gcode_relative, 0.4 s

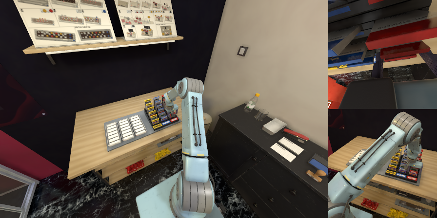R 609 -212 70, 0 0 -100, 0 -100 0, 72. Base. Camera 15 146 739, 67 -35 -65, -46 -89 0

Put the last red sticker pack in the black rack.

G91 G1 X2.5 Y1.5 Z59.5 A-0.1 B0.9 C0.0 S71.4
